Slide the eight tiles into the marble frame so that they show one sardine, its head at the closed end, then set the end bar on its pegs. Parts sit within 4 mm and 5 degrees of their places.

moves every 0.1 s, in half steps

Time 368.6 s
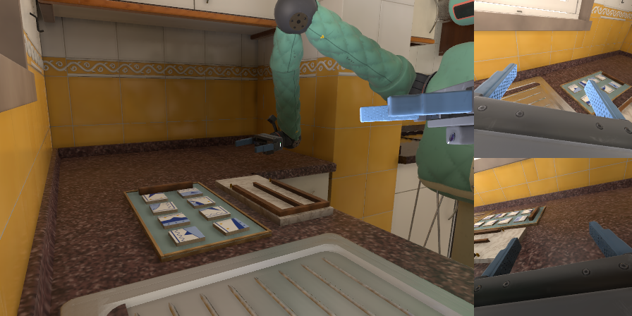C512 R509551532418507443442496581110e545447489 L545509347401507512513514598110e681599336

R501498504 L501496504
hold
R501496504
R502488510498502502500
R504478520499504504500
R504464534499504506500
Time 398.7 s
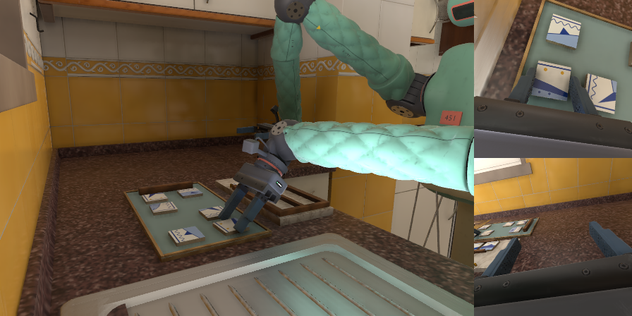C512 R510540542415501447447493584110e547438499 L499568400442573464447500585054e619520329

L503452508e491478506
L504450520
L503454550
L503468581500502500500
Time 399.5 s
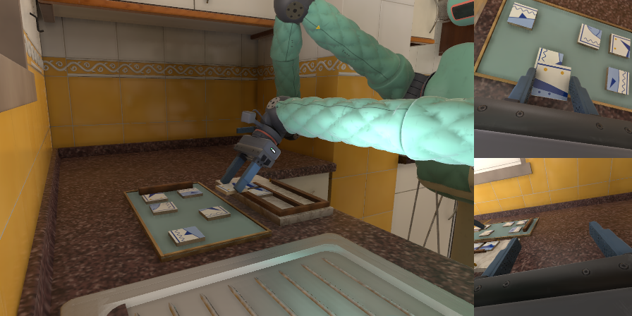C512 R510540542415501447447493584110e547438499 L499557430442574466449500586054e603514346

L506496629500504500500
L503496626
L503502626500504502500
L503508626e449512599
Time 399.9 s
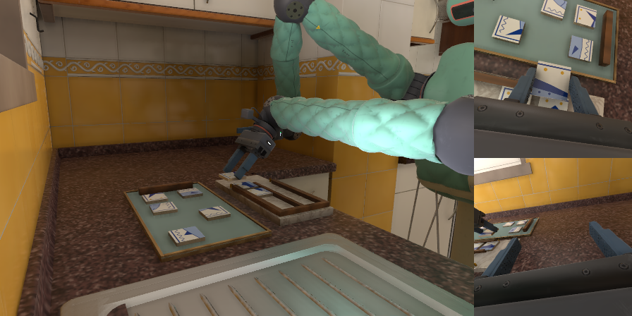C512 R510540542415501447447493584110e547438499 L499557457441573467451500587054e591516365

L505514613500504500500e458514591
L504518599e466518582
L504518564e480518555
L504512534
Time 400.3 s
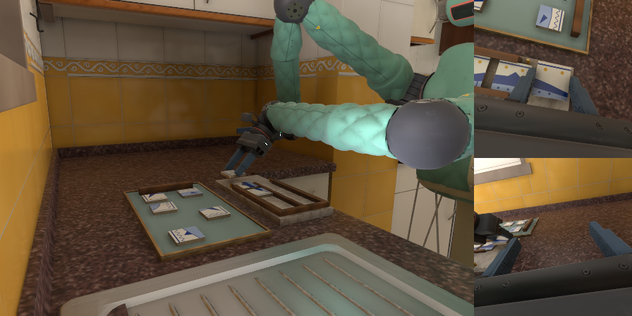C512 R510541542415501447447493584110e547438498 L499561478440573468453501588054e583518381

L504504509
hold
hold
hold
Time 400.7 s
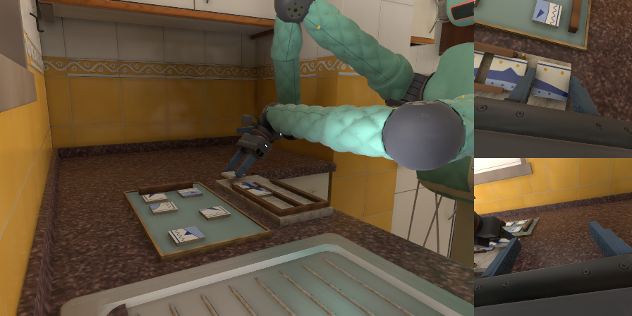C512 R510540542415501447447492584110e547438498 L499562479440574468453500588054e583519382

L503508495
L503520493
L504520491
L505510493500500500510
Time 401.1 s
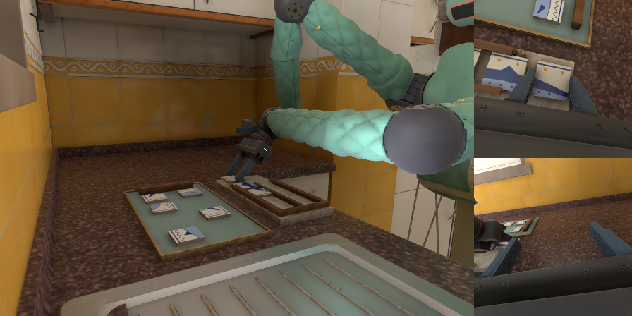C512 R510540542415501447447493584110e547438498 L499566478440573468453500588054e583521381

L506502497500500500506
hold
hold
L504496497
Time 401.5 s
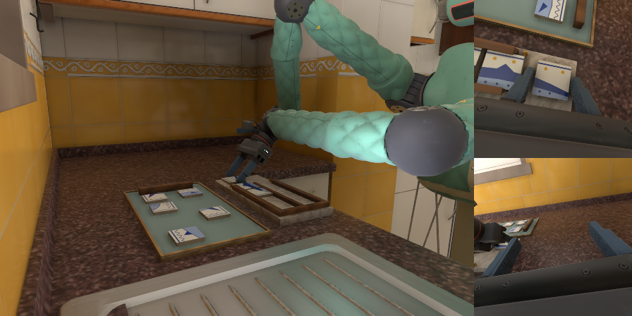C512 R510540542415501447447493584110e547438498 L499566478440574468453500588060e584521381

L508494486
L514494475
L521494459
L527496450
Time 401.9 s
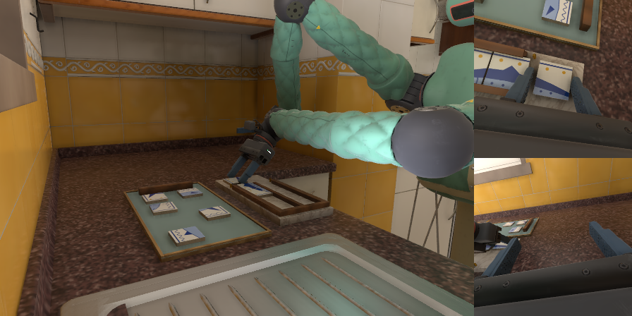C512 R510540542415501447447493584110e547438498 L501566475440574468453500588060e586521376

L531496446
L529498448
L521498461
L514498477
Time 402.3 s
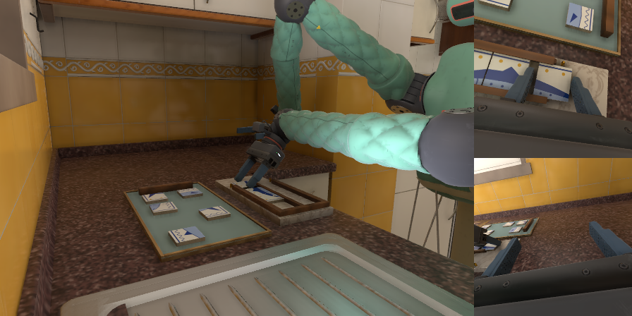C512 R510540542415501447447492584110e547438499 L506566464440573468453500588060e590521366

L508498490
hold
hold
hold
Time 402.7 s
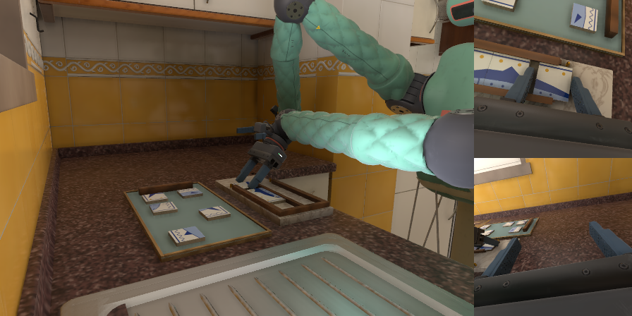C512 R510540542415501447447493584110e547438499 L507566462440574468453500588060e591521365

L502482502
L499466504
L494458501
L485462495500500502506
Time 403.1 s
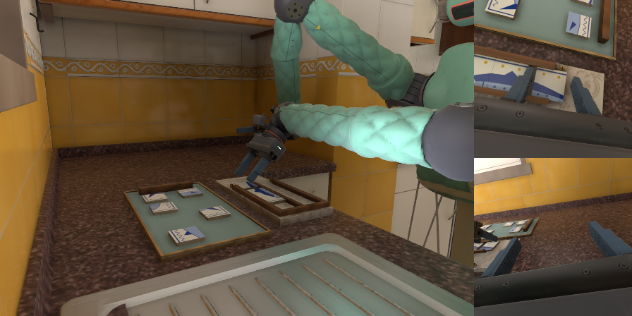C512 R510540542415501447447493584110e547438498 L506560463440573468453500588060e590519366

L459468485
L432476476498500502500e494484509
L409484468499500504500e491486516
L398492464
